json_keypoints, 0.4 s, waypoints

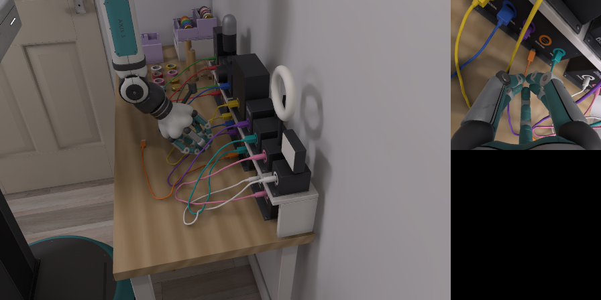R 587 -45 64, 62 0 -79, -25 -95 -19, 14, tips 0 -15 147, 14 -5 147, 8 12 147, -9 12 147, -14 -5 147. Base. Camera 469 -896 682, 16 78 -60, 97 -22 -2
{"arm": {"points": [512.7, -45.0, 158.8, 590.9, -29.4, 67.5, 582.4, -61.3, 61.0], "thumb": [0.0, -15.0, 146.8], "index": [13.7, -4.8, 146.6], "middle": [8.4, 12.0, 146.5], "ring": [-8.9, 11.8, 146.8], "little": [-13.8, -4.7, 146.5]}, "base": [0.0, 0.0, 0.000]}

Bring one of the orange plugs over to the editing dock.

{"arm": {"points": [545.4, -44.4, 140.7, 619.6, -31.3, 45.7, 609.5, -63.7, 39.7], "thumb": [0.0, -14.9, 146.8], "index": [14.2, -4.9, 146.6], "middle": [8.5, 12.3, 146.7], "ring": [-8.8, 11.6, 146.4], "little": [-14.3, -4.5, 146.5]}, "base": [0.1, 0.0, 0.000]}
